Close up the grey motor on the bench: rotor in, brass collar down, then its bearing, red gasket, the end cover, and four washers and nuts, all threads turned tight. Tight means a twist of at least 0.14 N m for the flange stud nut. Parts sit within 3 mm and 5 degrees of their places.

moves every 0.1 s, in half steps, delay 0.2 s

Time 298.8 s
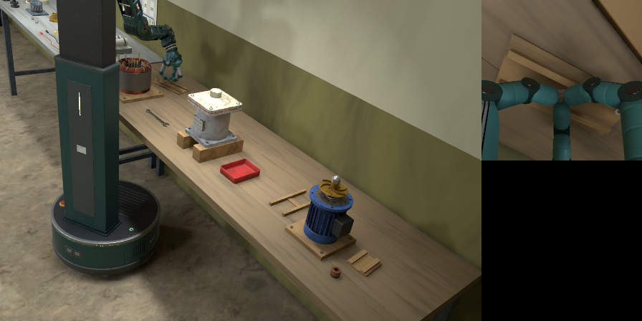C531 R440734829500600500421500562008t500487636i510506636m490506636e402655783

R500464500e500462500
R500462500e500460500
R500472500e500468500
R500488500e500484500
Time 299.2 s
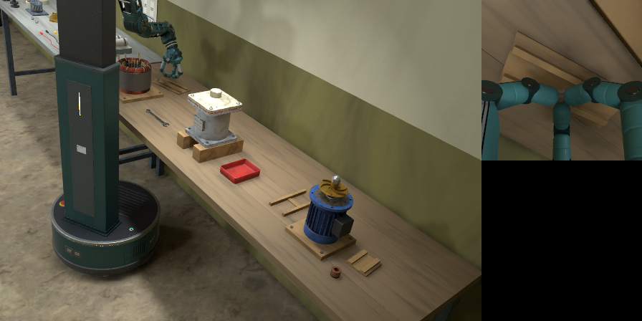C531 R440729829500600500422500562008t500487636i510506636m490506636e402650782

hold
hold
hold
Ri490493491m510493491
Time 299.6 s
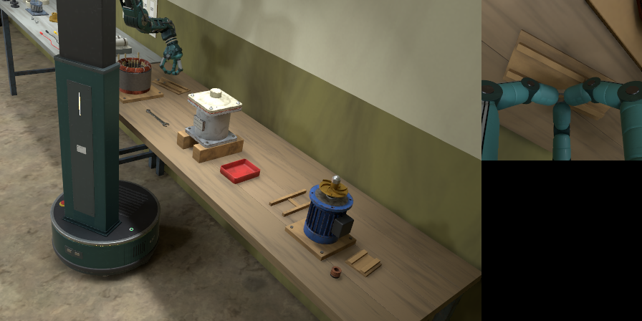C531 R440725829500600500421500562008t500487636i510506636m490506636e402646783

R502496499
R508488497
R516476495501496502500
R533458487502492503500
R547444476502488503500t500508494i490493491m510493491
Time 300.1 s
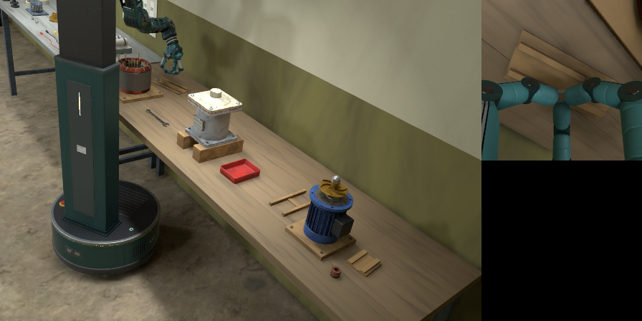C531 R441724829500600500421500562008t500487636i510506636m490506636e402646782

R558436463501484502500i490493491m510493491
R563434454500482500500i490493491m510493491
R564436448500484500500i490493492m510493492
R563438447499484498500i490493492m510493492
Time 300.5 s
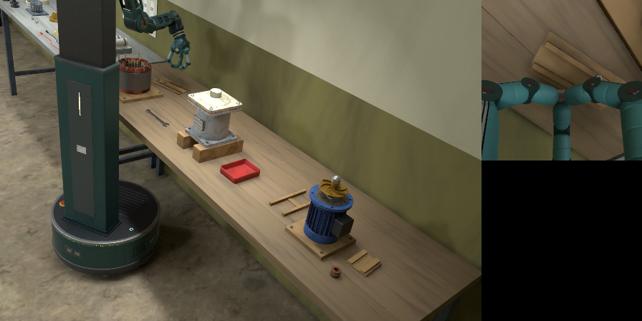C531 R450713824498600501416497555008t500487636i510506636m490506636e404648776

R560440444497484500500i490493492m510493492
R560440441497484500500i490493491m510493491
R559440439500486500500i490493491m510493491
R555440437500486500500i490493491m510493491
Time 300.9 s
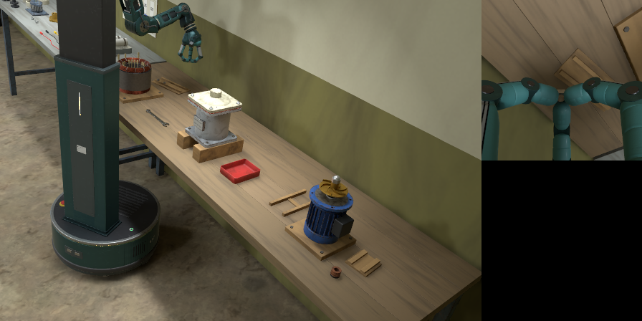C531 R464699812498600501410498544008t500487636i510506636m490506636e406649771

R556438435497486500500i490493492m510492492
R556440435497484500500i490493492m510492492
R554442436500484500500i490493491m510492491
R554440436500484500500i490493491m510492491
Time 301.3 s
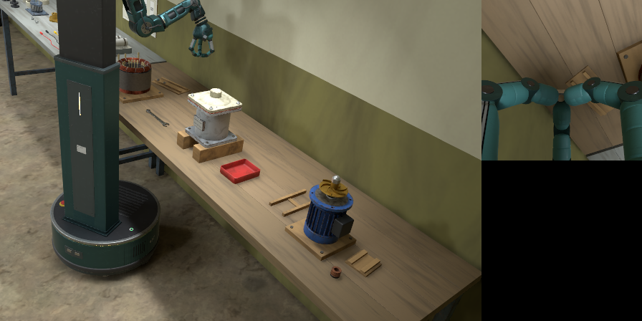C531 R477686799497600500406498534008t500487636i510506636m490506636e412649767

R553438434500482500500i490493491m510492491
R551440435502482499500i490493491m510492491
R545444437500482497500i490493491m510492491
R536450445500484497500i490493491m510492491
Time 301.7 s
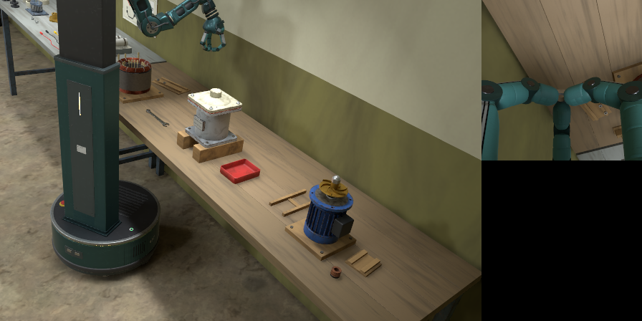C531 R489672785497600500402497522008t500487636i510506636m490506636e421646764

R524464462500490497500i490493491m510492491
R515478476498494497500i490492491m510492491
R504492489i490492491m510492491
Ri490492491m510492491
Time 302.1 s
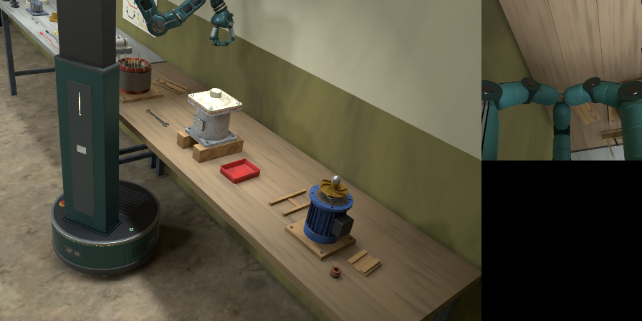C531 R497662773499600501401499511008t500487636i510506636m490506636e428643760

Ri490492491m510492491
Ri490492491m510492491
Ri491492491m510492491 B500500499
Ri491492491m510492491 B500500493
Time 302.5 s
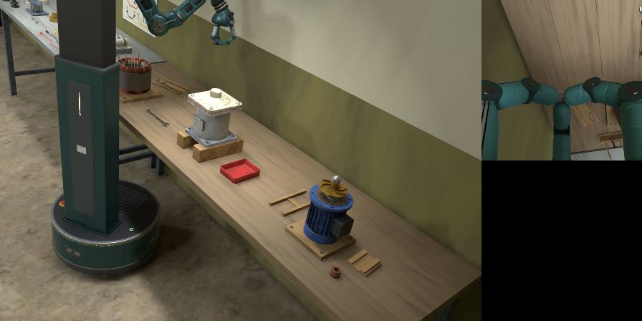C531 R498661771500600500400500510008t500487636i510506636m490506636e429643760

Ri491492491m509492491 B500500482
Ri491492491m509492491 B500500468
R500500497i491492491m509492491 B500500456
Ri491492492m509492492 B500500447
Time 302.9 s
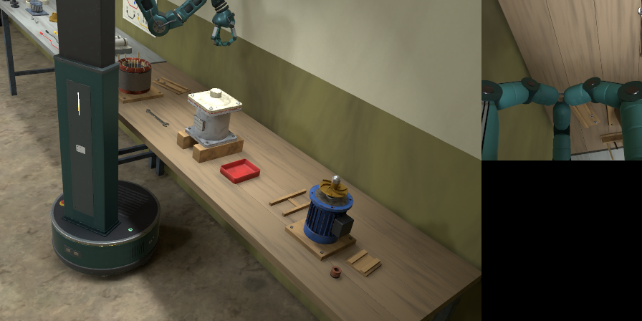C531 R499661768500600499401500513008t500487636i510506636m490506636e430643759

Ri491492492m509492492 B500500439
Ri491492491m509492491 B500500432
Ri491492491m509492491 B500500427
R500500497i491492491m509492491 B500500424
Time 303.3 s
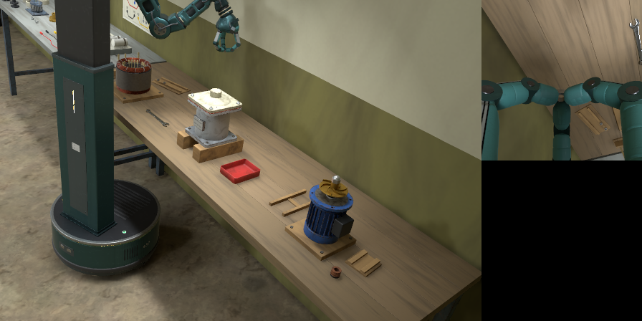C531 R503661747500600500404500530008t500487636i510506636m490506636e433643751

Ri491492492m509492492 B500500423
Ri491492492m509492491 B500500424
Ri491492492m509492491 B500500427
Ri491492492m509492491 B500500432
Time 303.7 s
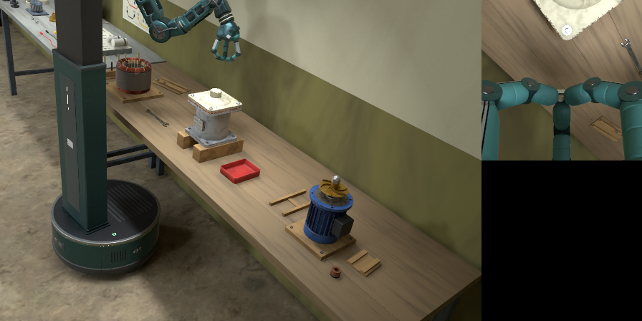C531 R504661718500600500414500551008t500487636i510506636m490506636e437643738

R500498503i491492491m509491491 B500500440
Ri491492492m509491491 B500500449
Ri491492492m509491491 B500500459
R500500503i491492492m509491491 B500500470
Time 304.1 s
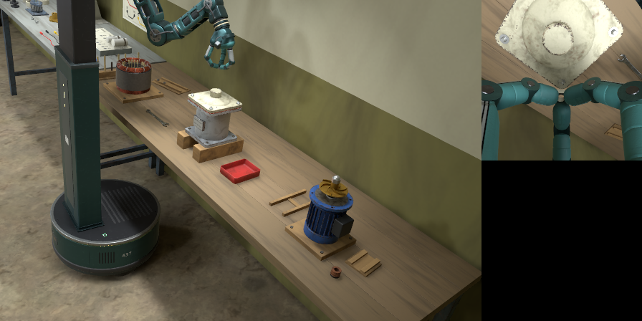C531 R499661694500600500425500567008t500487636i510506636m490506636e437643727

Ri491492492m509491491 B500500483
R501500504i491492492m509491491
Ri491492492m509491491
Ri491492492m509491491
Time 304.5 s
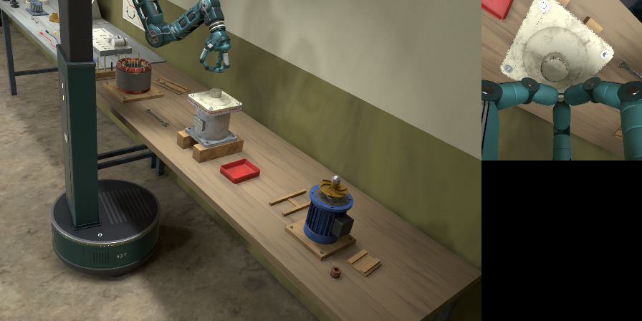C531 R496661685500600500431500572008t500487636i510506636m490506636e436643721

Ri491492492m509491491
Ri491492492m509491491
Ri491492492m509491491
Ri491492492m509491491
Ri491492492m509491491
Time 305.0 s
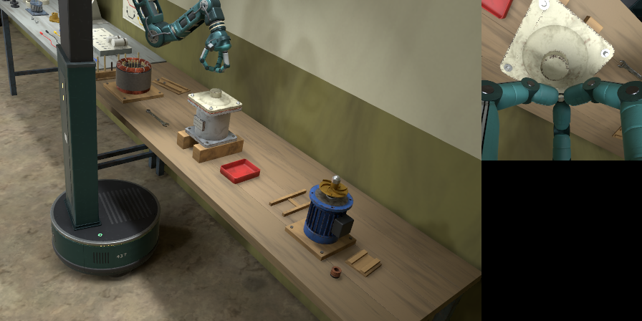C531 R496661686500600500431500572008t500487636i510506636m490506636e436643721

R500500500i491492492m509491491
Ri491492492m509491491
R500498497i491492492m509491491
R503496485500504500500i491492492m509491491
R504496466500508500500i491492492m509491491
R506502440498514501500i491492492m509491491
R505518421498520501500i491492492m509491491
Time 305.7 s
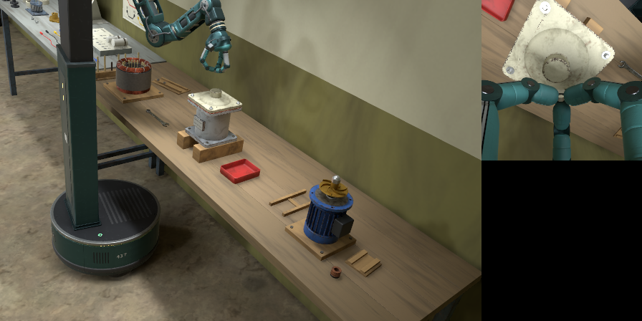C531 R496660683500600500432500573008t500487636i510506636m490506636e437642721

R501546419500524500500i491492492m509491491
R496570432500522500500i491492492m509491491
R494584456499516498500i491492492m509491491
R494582479498510497500i491492492m509491491
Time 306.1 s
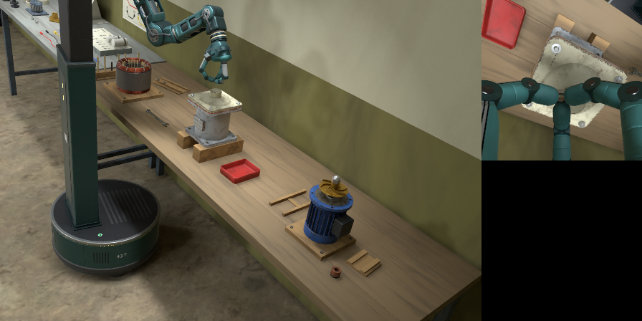C531 R497667667498600500444499583008t500487636i510506636m490506636e439640714

R495562494498506497500i491492492m509491491
R497536500i491492492m509491491
R500516500i492492492m509491491
Ri492492492m509491491
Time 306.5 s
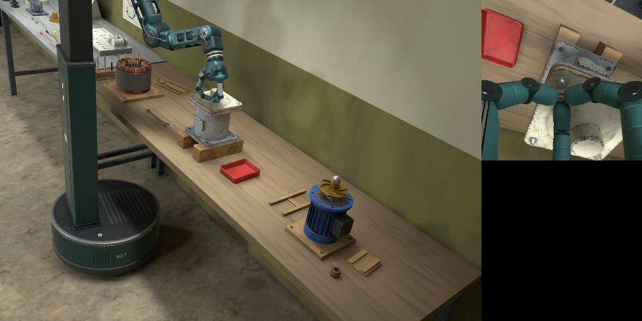C531 R496681663499600500450500586008t500487636i510506636m490506636e435642714

Ri492492493m509491492
Ri492492493m509491492
Ri492492493m509491492
R500502503502496499500i492492492m509491491
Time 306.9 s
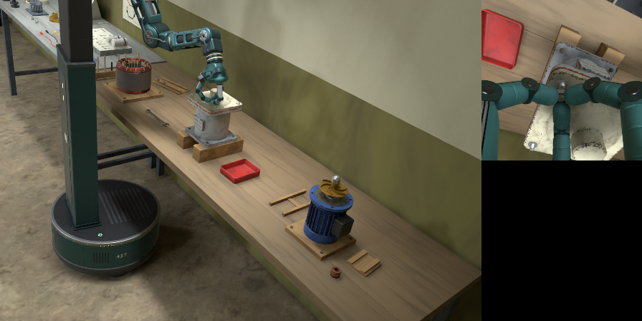C531 R496683663500600499450500587008t500487636i510506636m490506636e434642715

R500504503502492499500i492492492m509491491
R500506500500490500500i492492492m509491491
R500508500500490500500i492492492m509491491
R501508502500488500500i492492492m509491491
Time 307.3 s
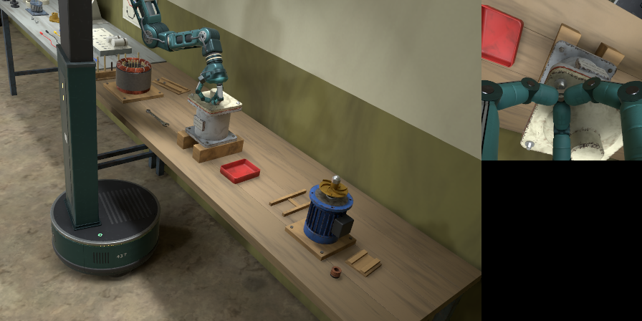C531 R496684663500600500447500585008t500487636i510506636m490506636e434642715

R501508502500488500500i492492492m509491491
R500510500500492500500i492492492m509491491
R498512501500496500500i492492492m509491491
R498512501t500509494i492492493m509491492
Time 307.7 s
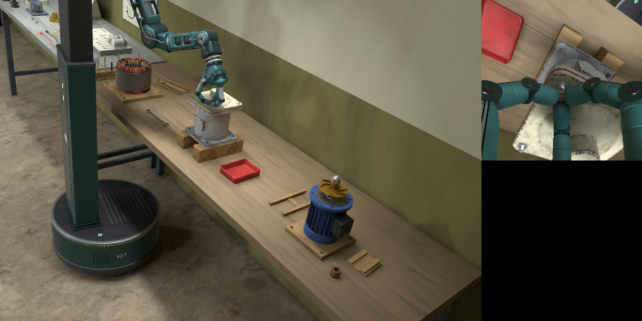C531 R496686663500600500440500580008t500487636i510506636m490506636e433643715

R500508500i492492493m509491492
R501504502t500508494i492491493m508491492
Ri492491493m508491492
Ri492491493m508491492
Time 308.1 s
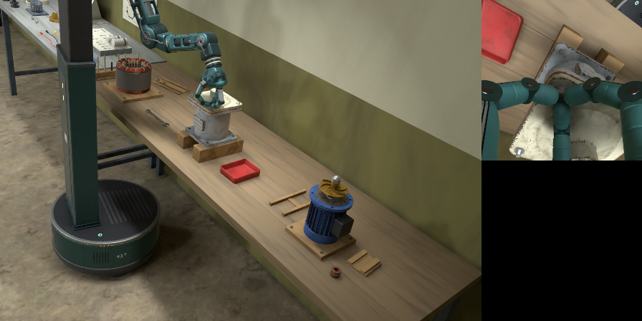C531 R496688663500600500439500579008t500487636i510506636m490506636e433643715

Rt500509494i492491493m508491492
R501504502500512500500t500511492i489490490m511489489
R500502500501554502500t500512490i488489488m513488487
R500502500503594500500i487489488m513488487
R500502500500610500500i487489488m513488487
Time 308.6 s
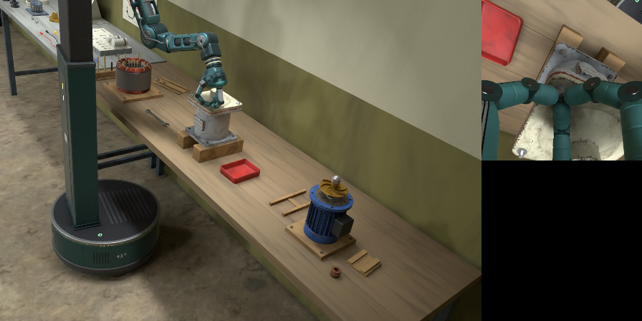C531 R496688663500600500446500584008t500487636i510506636m490506636e433643715

R500502500498612501500t500512491i487489488m513488487
R500502500501614502500i487489488m513488487
R500502500501612502500i487489488m513488487
R500502500501612502500i487489488m513488487
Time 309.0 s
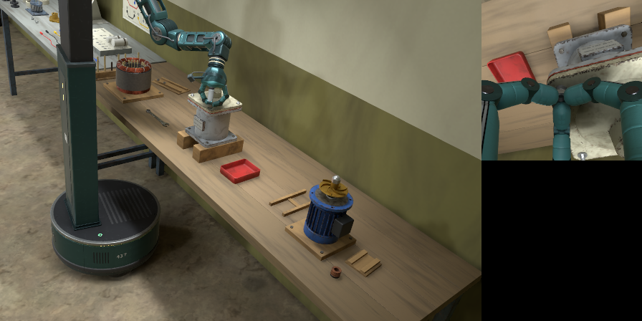C531 R496688663501600500523499597008t500487636i510506636m490506636e442638714

R500502500501610502500i487489488m513488487
R500502500501602502500i487489488m513488487
R500502500500592500500i487489488m513488487
R498502501498562501500i487489488m513488487
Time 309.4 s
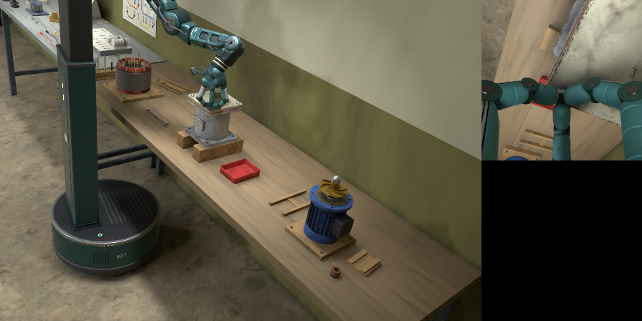C531 R496688663501600501587499549008t500487636i510506636m490506636e454624706

R498500501501526502500i488489488m513488487
Ri488489488m513488487
R498500501500500500500i488489488m513488487
Ri488489488m513488487
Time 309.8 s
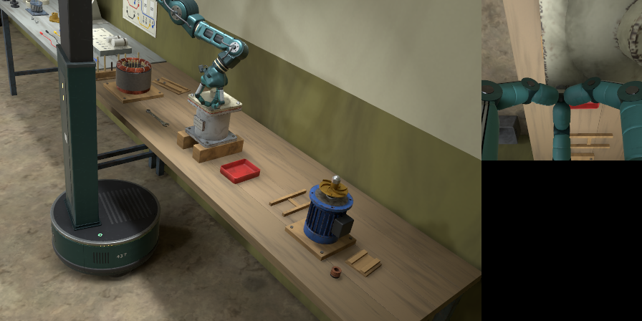C531 R496688663500600501599500513008t500487636i510506636m490506636e460612700

Rt500511492i489491490m512490489
R498500501500496500500t500505497i495496496m505495496
R498500501500492500500t500499500i501500500m499500500
R498500501500462500500
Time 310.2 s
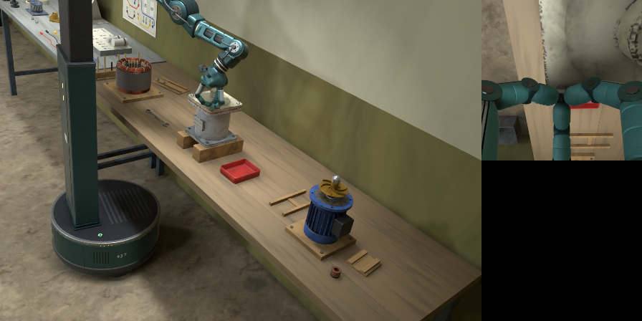C531 R496688663500600500599500514008t500487636i510506636m490506636e461611700

R498502501502424499500t500498500i502501500m498501500
R498500501499402498500t500497500i503501500m498501500
R500500503499392498500t500496500i503502500m497502500
R500500500499388498500t500498500
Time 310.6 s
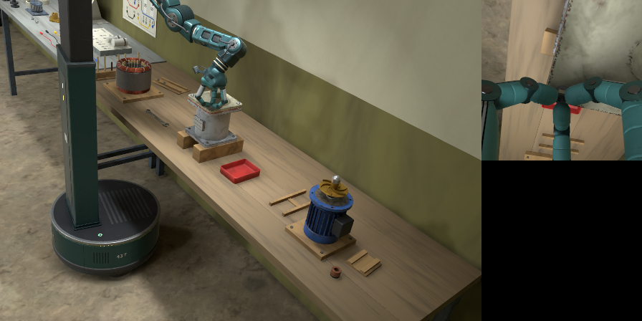C531 R496688663500600501587499549011t500486636i512507636m488507636e457620704

R499500498499388498500i502501500m498501500
R497500500499388498500
R497500500497390500500
R498500501497390500500
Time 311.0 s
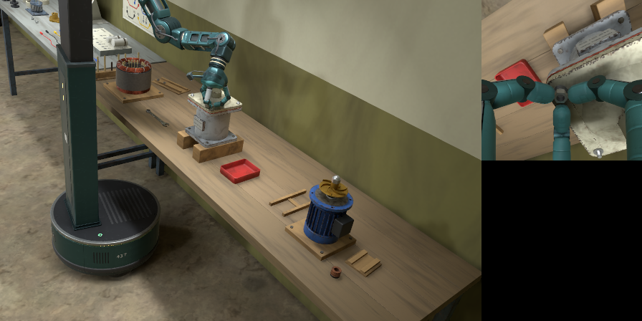C531 R496688663500600501523499597017t500483636i514508636m486508636e445635712

R500500500500390500500
R499500498499418498500
R500500497499462498500
Rt500500501
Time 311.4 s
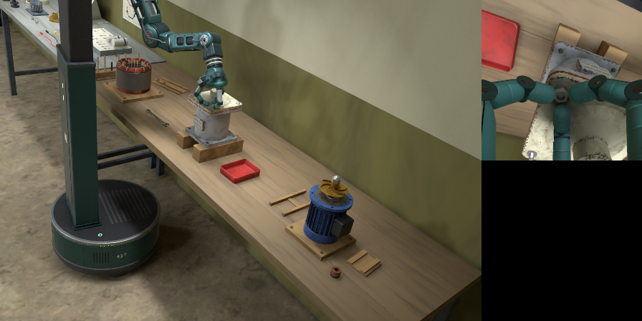C531 R496688663500600501446499584017t500483636i515508636m486508636e434642715

R500500500
hold
R498500501500502500500t500505500i496498500m504498500
R498500501500504500500
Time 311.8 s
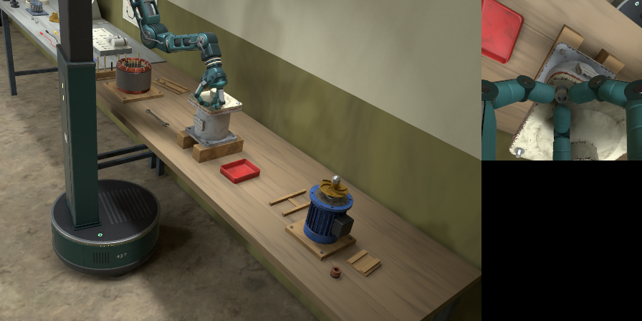C531 R496688663500600500438500579017t500483637i515508636m486508636e433643715

R498500501500532500500t500505500i496498500m504498500
R500502500501576502500t500499500i496498500m504498500
R498502501501602502500i496498500m504498500
R498502501500610500500t500503498i497498498m504498498
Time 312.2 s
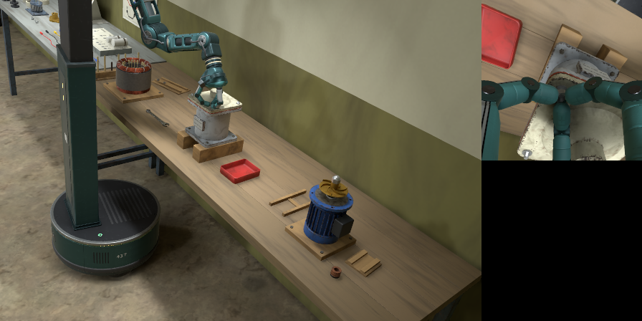C531 R496688663500600500453500588009t500487637i511506636m489506636e433643715

R500504500498612501500t500505497i497498497m504498496
R502504499500612503500
R500502500501612502500t500504498
R500502500501610502500
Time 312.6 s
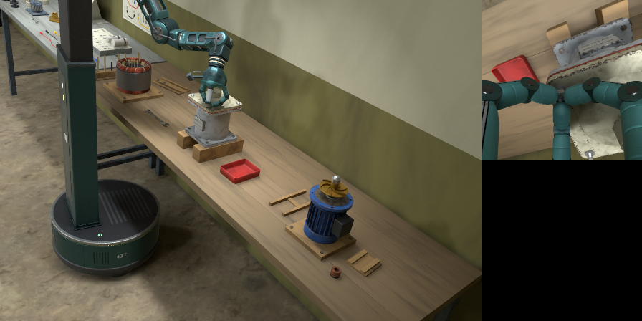C531 R496688663501600500533500595009t500487636i510506636m489506637e443637714

R500502500501606502500m506496496
R500502500500598500500i496498498m506496496
R500502500500582500500
R498502501501546502500
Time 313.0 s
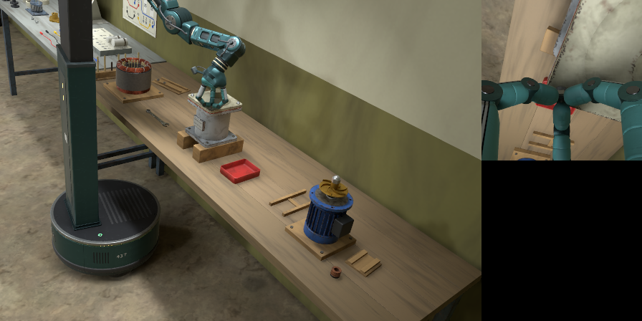C531 R496688663500600500591499542009t500487636i510506636m489506636e455623706

R498502501501516502500
Rt500504498i495497496m507495494
R498502501
Rt500503498i496498497m505496496
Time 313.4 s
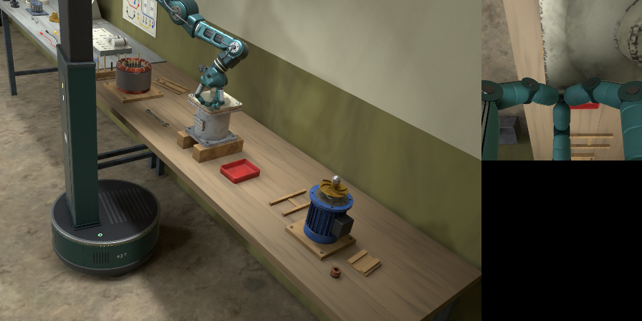C531 R496688663500600500599500513008t500487636i510506636m489506636e460612700

R498502501500496500500t500501499i499499499m501499499
R498502501500482500500t500499500i501500500m499500500
R500502500500446500500t500498500i502501500m499501500
R500502500499414498500t500497500m498501500
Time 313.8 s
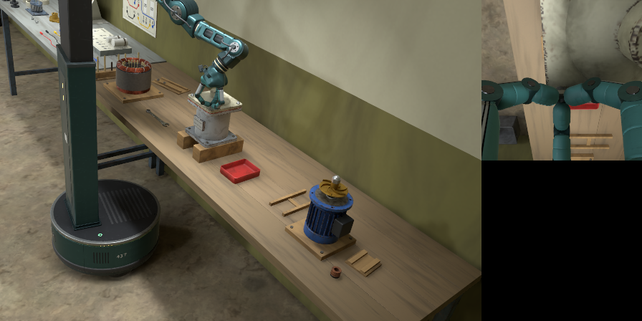C531 R496688663500600501599500516008t500488636i510506636m489506636e460612700

R498500501499396498500t500496500i503502500m497502500
R498500501499390498500
R500500500499388498500i502501500
R499500498499388498500
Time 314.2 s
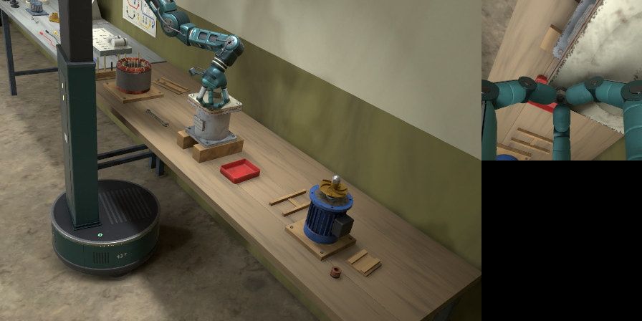C531 R496688663500600501570499572014t500484636i513507636m487508636e453626708

R497498500500388500500t500500501i501501501
R497500500498390501500
R497500500499390498500
R500500500499396498500
